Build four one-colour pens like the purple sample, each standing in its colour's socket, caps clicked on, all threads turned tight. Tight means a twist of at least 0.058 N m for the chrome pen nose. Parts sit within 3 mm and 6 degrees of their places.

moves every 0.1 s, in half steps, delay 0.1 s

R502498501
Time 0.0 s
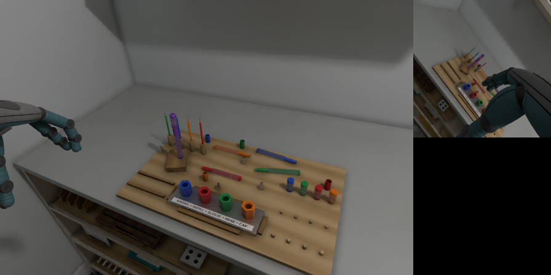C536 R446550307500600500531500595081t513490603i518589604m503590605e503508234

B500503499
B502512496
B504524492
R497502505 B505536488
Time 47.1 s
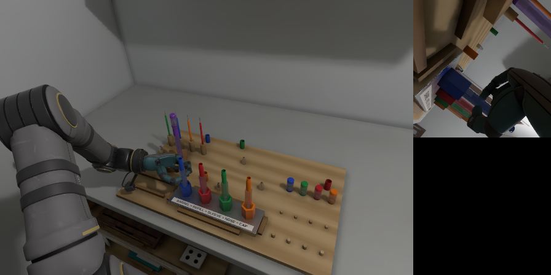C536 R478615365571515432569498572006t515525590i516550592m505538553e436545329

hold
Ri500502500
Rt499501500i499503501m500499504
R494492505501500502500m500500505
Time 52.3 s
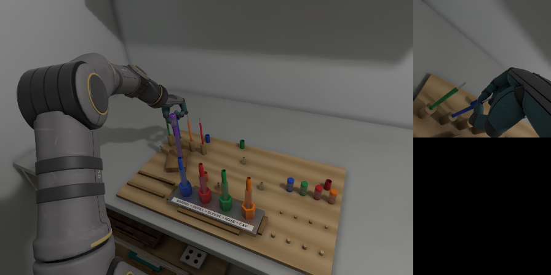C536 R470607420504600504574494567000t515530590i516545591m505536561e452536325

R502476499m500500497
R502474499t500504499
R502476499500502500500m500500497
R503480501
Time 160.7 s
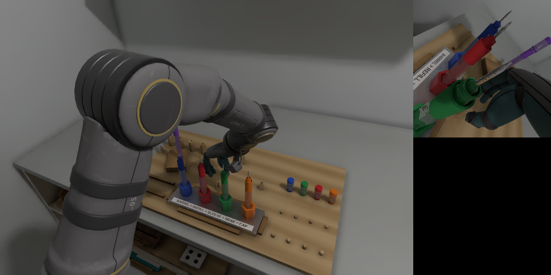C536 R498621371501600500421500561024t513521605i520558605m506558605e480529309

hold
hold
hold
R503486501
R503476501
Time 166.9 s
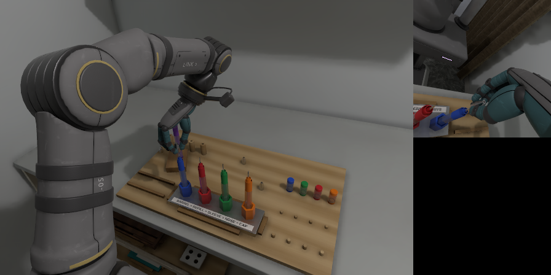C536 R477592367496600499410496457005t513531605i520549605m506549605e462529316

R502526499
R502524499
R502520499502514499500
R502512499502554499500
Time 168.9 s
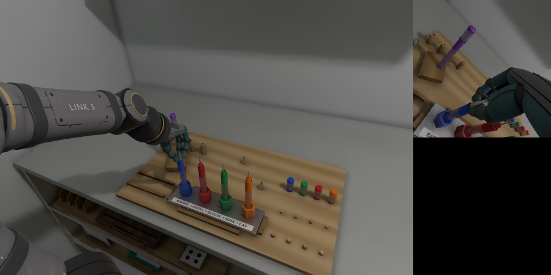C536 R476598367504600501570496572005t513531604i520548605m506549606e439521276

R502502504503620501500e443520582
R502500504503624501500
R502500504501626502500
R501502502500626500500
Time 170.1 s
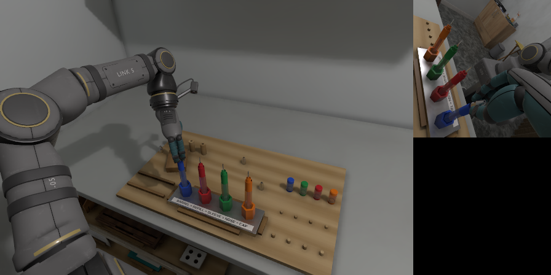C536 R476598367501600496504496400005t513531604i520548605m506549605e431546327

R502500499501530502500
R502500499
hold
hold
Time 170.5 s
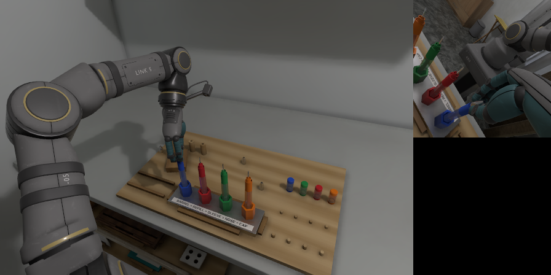C536 R476598367499600496483496402005t514531605i520548605m506549605e438545330

Rt501508498i499496499m500495498
Rt500502500i500499500m500499500
Rt500499500i500501500m500501500
Rt500499500i500501500m500502500
Rt500498500i500502500m500502500
Rt500498500i500503500m500503500
Rt500495500i500505500m500505500
hold
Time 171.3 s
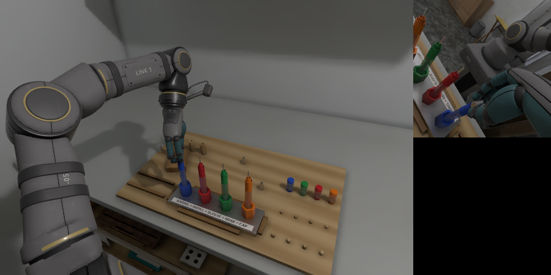C536 R476598367499600496483496402013t513527605i520552605m506553606e438545330

Rm500502500
Ri500501500
R502500499500486500500
R499498498503448501500e479482477
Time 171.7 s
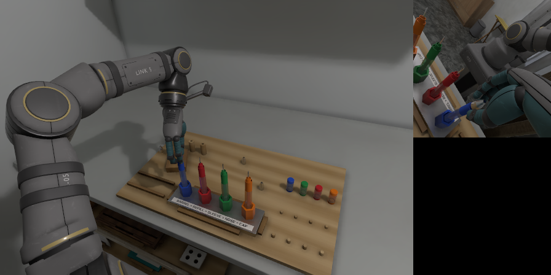C536 R477598367499600496483496401019t513524605i520555606m506555606e438545330

R498498496503408501500
R498496496503384501500e459454431
R500498496502378499500
R501498497502376499500e484436401
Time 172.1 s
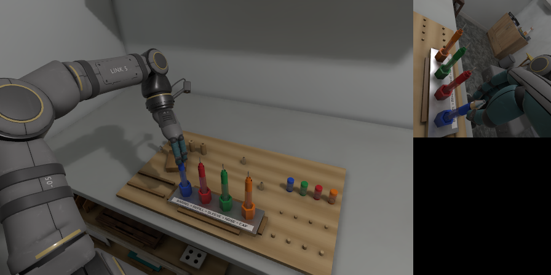C536 R476598367500600498540498409019t513524605i520555606m506555606e432540322

R503496496503376501500
R503496496503376501500
R503498496503386501500e566434391
R502502499503414501500
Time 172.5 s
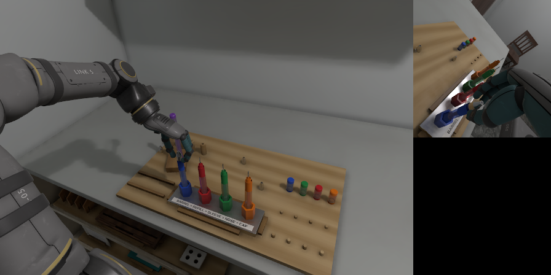C536 R476597366501600500597500474019t513524605i520555606m506555606e435524298

R503502501501440502500
R503500501500456500500
R502500499500460500500e551486468
R502502499500460500500
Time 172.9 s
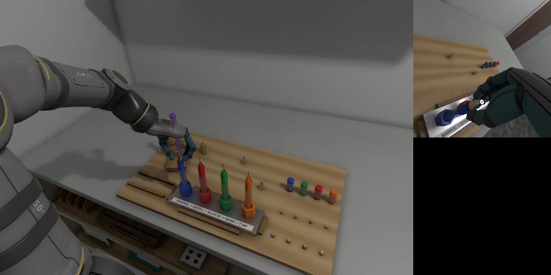C536 R476598366500600501600500509019t513524605i520555606m506555606e449519289

R502502499500452500500
R502498499500424500500
R503496501500400500500
R503494501503388501500
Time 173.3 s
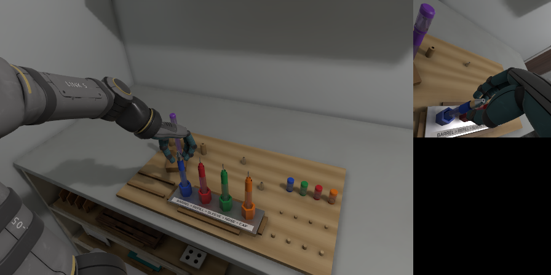C536 R476598366499600499590501544019t513524605i520555606m506555606e443520283

R505496502503388501500
R505498502504394498500
R505500502503400496500
R505500502501404497500
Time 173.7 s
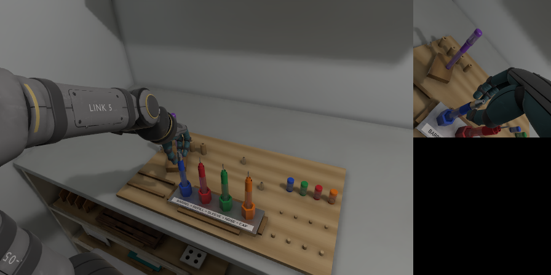C536 R476597366499600501532500595019t513524605i520555606m506555606e452519271

R504500500499402498500
R504500500500400500500
R503500501502392499500
R504500503502384499500
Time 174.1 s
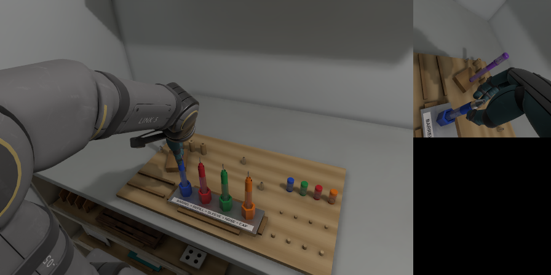C536 R476598366499600499477500597019t513524605i520555606m506555606e460519274

R504498504502380499500
R504498503502378499500
R501500502503376501500
R500502500501376502500
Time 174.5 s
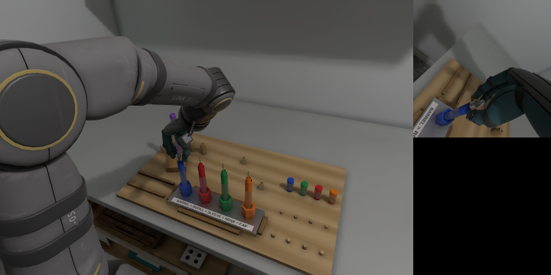C536 R477597367500600500415500553019t513524605i520555606m506555606e462519292

R500502500500376500500
R500500500500378500500
R500500500500378500500
R499500498500384500500
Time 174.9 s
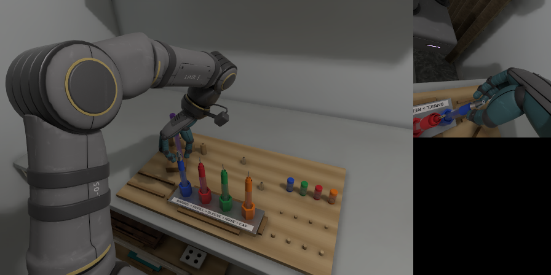C536 R477598367500600501403500475019t513524605i520555606m506555606e463526311

R500500500500418500500
R500498500500460500500
hold
hold
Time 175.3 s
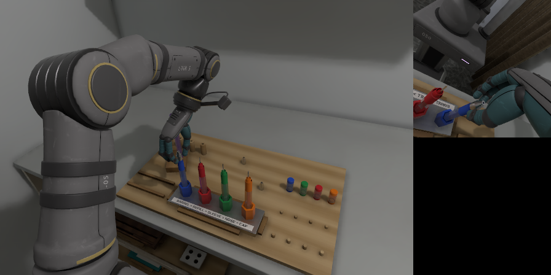C536 R476598367499600501425500434019t513524605i520555606m506555606e462530318

R502500499
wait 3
R501500497
hold
hold
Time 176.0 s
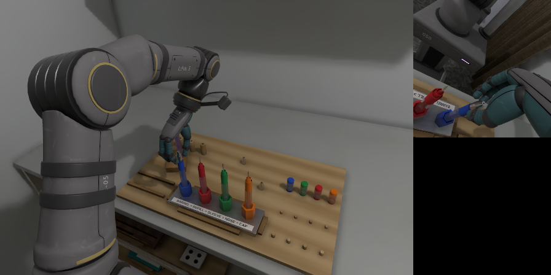C536 R476598367499600501425500434019t513524605i520555606m506555606e462530318

hold
R502498504499500498500t499504500i500497500m500497500
R501498506497500499500t499507500i500494500m500494500
hold
Rt500507500i500494500m500494500
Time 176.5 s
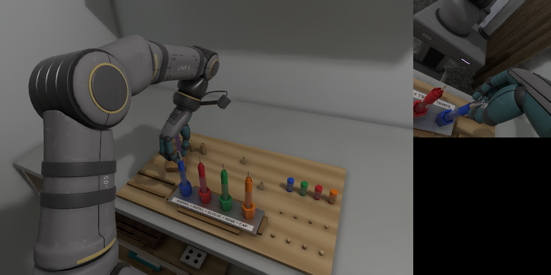C536 R476598367500600500425500434011t512527605i520551606m506552606e462530319

R502498499t500504500i500495500m500494500
Rt501504498i499497499m499498499
Rt501509497i499496498m499497498
R502500499500508500500t502514495i498495498m499496497
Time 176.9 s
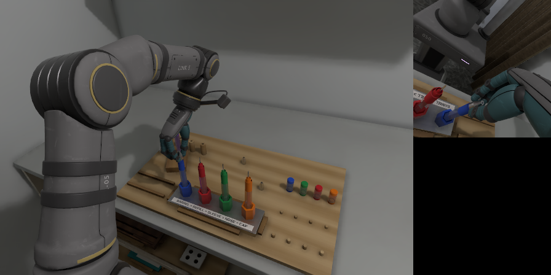C536 R476597367500600500425500434007t512529605i520549606m506548606e462531319

R502500499500544500500i499495498
R502500499502586499500i499494498
R502498499500614500500t501511496i499493497
R502498499500624500500
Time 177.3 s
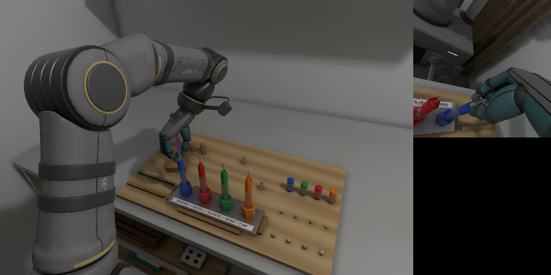C536 R476598367500600500407500464005t512531605i521549606m505548605e463529316

R504498500500624500500
R504498498500624500500
R502498499500622500500
R502498499500622500500
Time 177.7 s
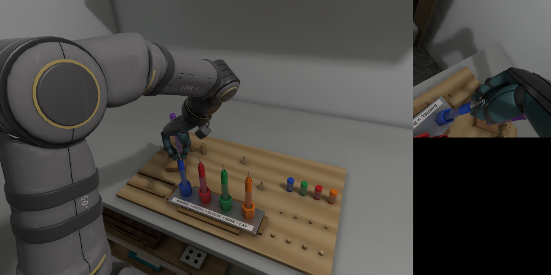C536 R477598367500600499410501543005t511531604i521549605m505548605e463522301

R502500499500622500500
R502500499502622499500
R502498499502614499500t504511497i498494498m500495498
R501496502502604499500e465502444
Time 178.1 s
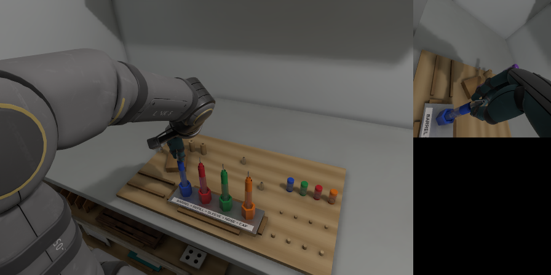C536 R477598366500600499476501597005t511531604i521549605m505548605e461518276

R502498504502598499500
R501498502502594499500
R499500503503592501500
R499500503501598502500
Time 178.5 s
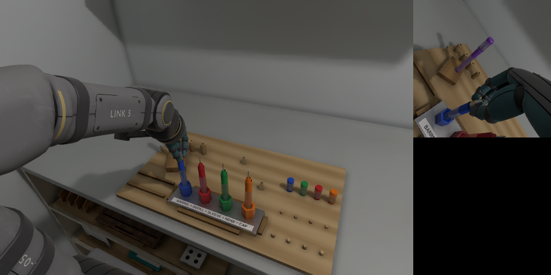C536 R477598367500600499529500596005t512531605i521549605m505548605e453519272

R501500502500606500500e431510537
R501500502500610500500
R501502502500610500500
R501502502500604500500e530494570
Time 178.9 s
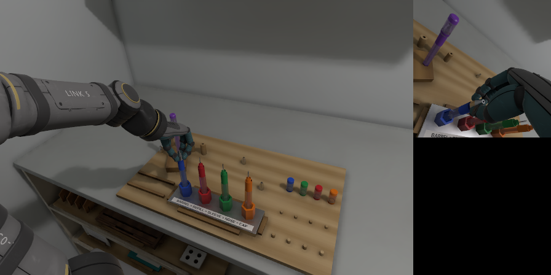C536 R476598367500600499587501548005t512531605i521549605m505548605e442520281

R501498502502588499500e530498565
R501496502502574499500e486510556
R500498500502564499500
R500500500500568500500
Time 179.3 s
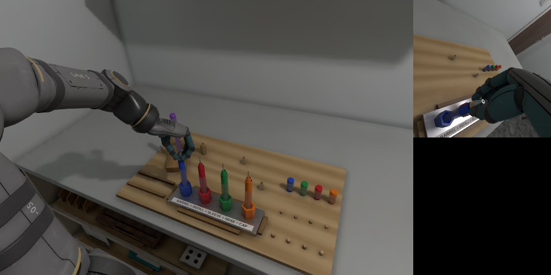C536 R477597367501600500600499498005t512531605i521549605m505548605e440522292

R500502500501588502500
R501502502501608502500e443560600
R501504502499620503500
R501504502498608501500
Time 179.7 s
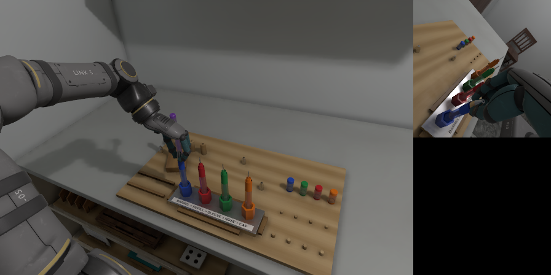C536 R476598367500600500584500446005t512531605i521549605m505548605e430529304

R503502501498568501500
R503500501500528500500
hold
hold
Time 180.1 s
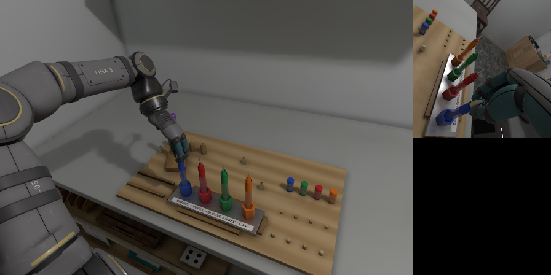C536 R476598367500600500556500417005t512531605i521549605m505548605e429537317

hold
hold
Rt502508498i499495499m500497499
Rt500502500i500499500m500499500
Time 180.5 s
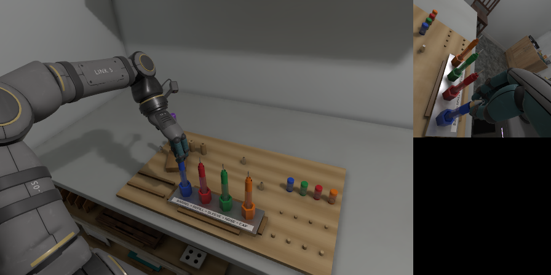C536 R476598367500600500556500417005t512531605i521549605m505548605e429537317

Rt500499500i500501500m500501500
Rt500499500i500501500m500502500
Rt500498499i500502499
Rt500498500i500503500m500503500
Rt501494500i500506500m500506500
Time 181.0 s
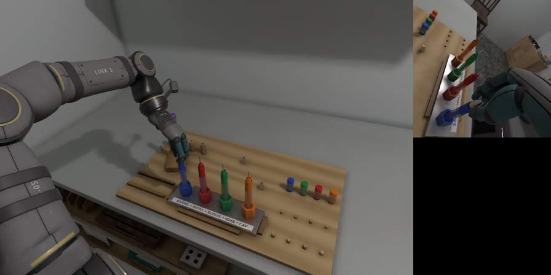C536 R476598367500600500556500417009t512529605i521551605m505550606e429537317

Rt501495500i499505500m500505500
Ri499502500
Ri499499500
R502498499500488500500e505490488
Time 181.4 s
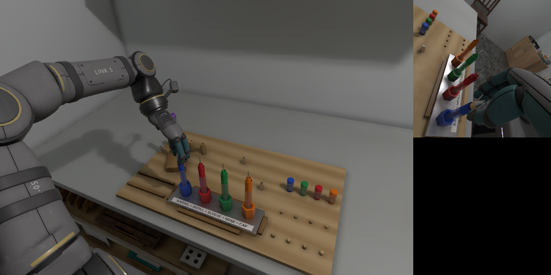C536 R476598367500600500556500417019t513524605i520556605m505555606e429537317

R504498498500448500500t500501500
R503498496501408502500
R503498496500384500500e525434398
R502498499500384500500
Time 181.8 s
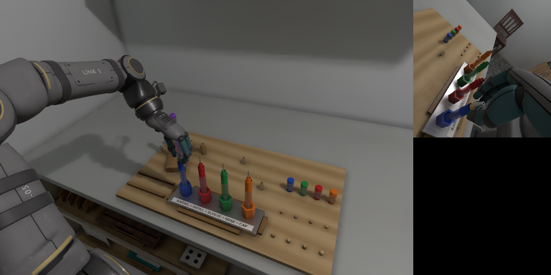C536 R476598367500600500588500453018t513524605i520554606m505555606e430529304

R501500502500402500500
R500500500500420500500e579458429
R502502499500432500500e569472441
R502504499498428501500e519488444
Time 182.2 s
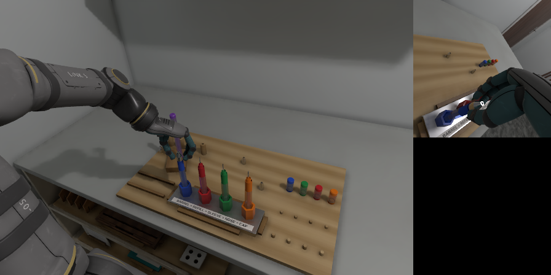C536 R476597367500600500600500504018t513524605i520554606m505555606e440522292

R502502499498412501500
R501496502502398499500
R503494501503390501500
R504496503503390501500
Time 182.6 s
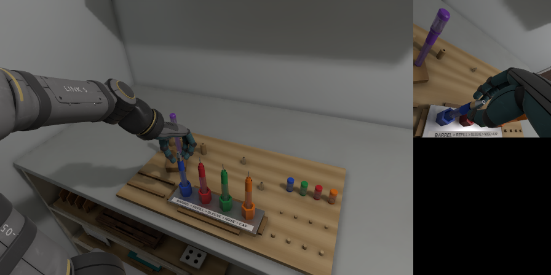C536 R476598367500600499581501559018t513524605i520554606m505555606e442520281

R505498502502396499500
R505498502502402499500
R504500500502406499500
R505500502500406500500
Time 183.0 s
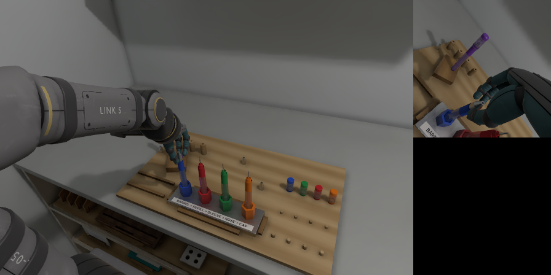C536 R476598367499600500527501596018t513524605i520554606m505555606e451519273

R505500502499406498500
R504500503500398500500
R503500501502386499500
R504498503503378501500
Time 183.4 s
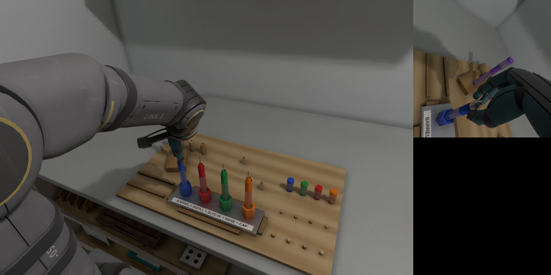C536 R476598367500600499465501594018t513524605i520554606m505555606e461518277

R504498503503376501500
R501500502500376500500
R500500500500376500500
R500500500498376501500
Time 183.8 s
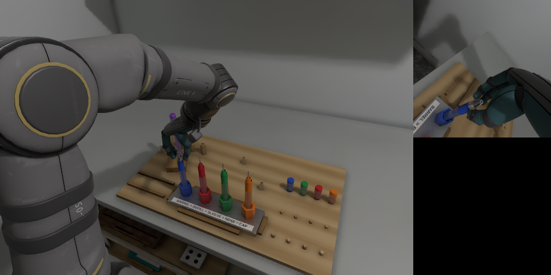C536 R477598367501600500408501539018t513524605i520554606m505555606e462520297

R500500500498376501500
R500500500498376501500
R499500498501378502500
R500500500499410503500
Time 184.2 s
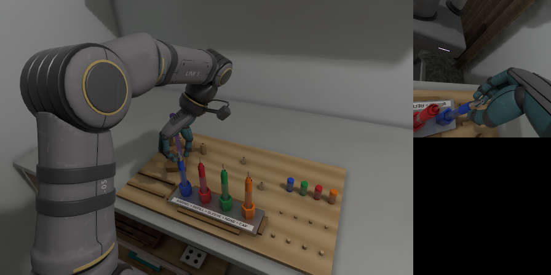C536 R477598367501600500408500460018t513524605i520554606m505555606e464527313

R500500500498454501500
hold
hold
R502498499t500502500i500498500m500498500
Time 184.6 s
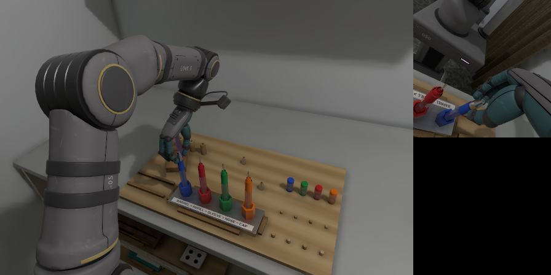C536 R476598367500600499424499435018t513524605i520554606m505555606e464530319

Rt500506500i500494500m500494500
hold
Rt500506500i500494500m500494500
Rt500502500i500495500m500494500
Rt500501499i500499499m500496499
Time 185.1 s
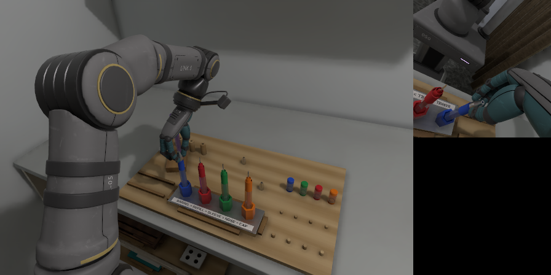C536 R476598367500600499424500435008t513529605i520549606m505549606e464530318

Rt500507498i499497499m500498499
Rt501512496i499496498m500498498
Rt501514496i499494498m500497498
R502500499502532499500t501511497
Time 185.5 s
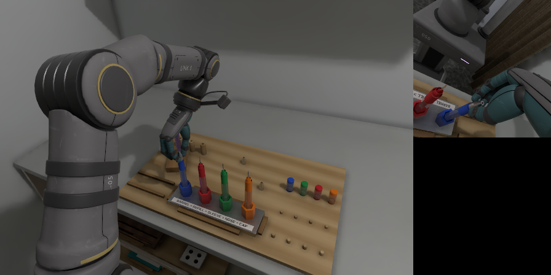C536 R476598367500600499424500435006t512530605i520549606m505548606e464530318

R502500499502574499500
R504500498501608502500t502510497m499495498
R504500498501620502500
R504500498501624502500
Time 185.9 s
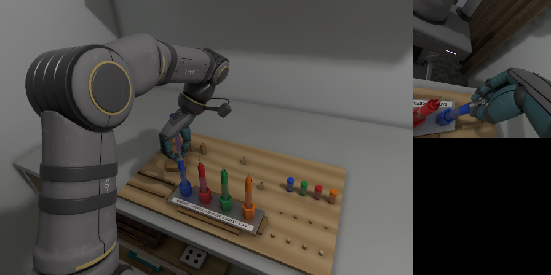C536 R476598367500600500405500469005t512530605i521549606m505548606e465527313

R504498498501624502500t503511496i498493497
R504498498501624502500m500496498
R504500498501624502500
R501500497501622502500
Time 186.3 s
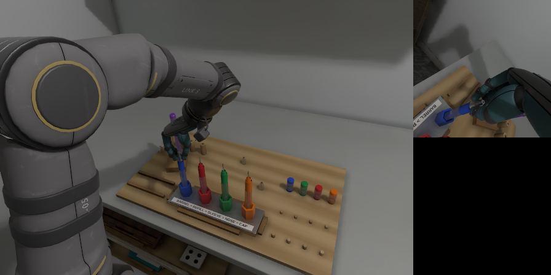C536 R477598367500600500417499556005t512531604i520549605m505547605e463519292

R501500497501622502500
R502500499500616500500
R502498499500606500500
R503498501503598501500
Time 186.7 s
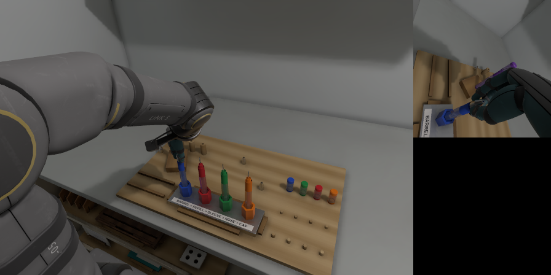C536 R477598366500600500480500598005t512531604i520549605m505547605e459518274

R501498502503594501500
R501498502501594502500
R499500503501596502500e409512519
R498500501501604502500
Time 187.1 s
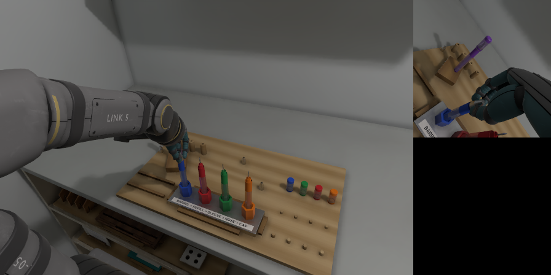C536 R477598366500600501533499595005t512531604i520549605m505547605e450519272

R498502501500610500500
R498500501500618500500
R501500502501622502500e445522581
R501500502501624502500
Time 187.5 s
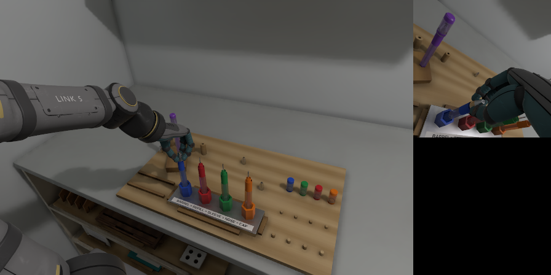C536 R476598366501600501586499551005t512531604i520549605m505547605e434523280

R499502503501624502500
R498504501499624503500
R500504500499624503500
R503504501499622503500
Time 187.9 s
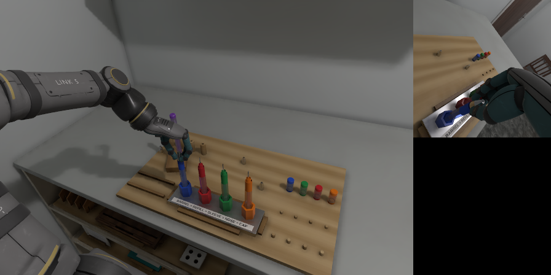C536 R476598367501600502593499463005t512531604i520549605m505547605e423533304

R503502501499608503500
R503502501499568503500
R502500499500530500500
hold
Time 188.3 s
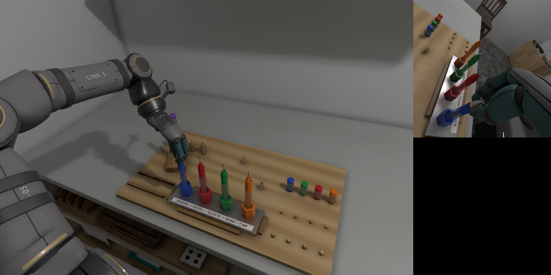C536 R476598367501600500558500418005t512531604i520549605m505547605e424541317

R502498499500500500500
hold
Rt502507498i499495499m500498499
Rt500502500i500499500m500499500
Rt500499500i500501500m500501500
Rt500499500i500501500m500502500
Rt500498500i500502500m500502500
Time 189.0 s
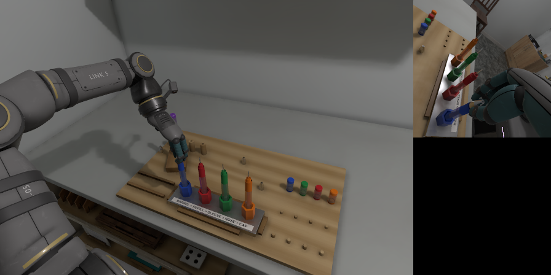C536 R476598367501600500556500417008t512529605i521551606m505549605e424541317

Rt500498500i500503500m500503500
Rt500495500i500505500m500505500
hold
Rt501497500i499502500
hold
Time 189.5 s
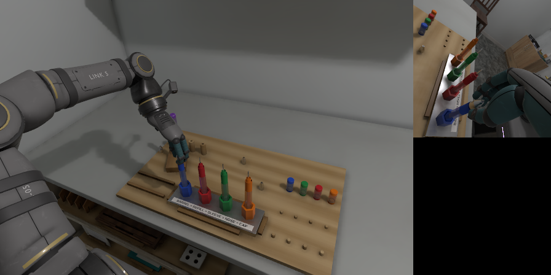C536 R476598367501600500556500417016t512525605i521555606m505553605e424541317

R504500498500488500500m501501500
R504500498500448500500e496470455
R504498498500406500500
R503498496500382500500
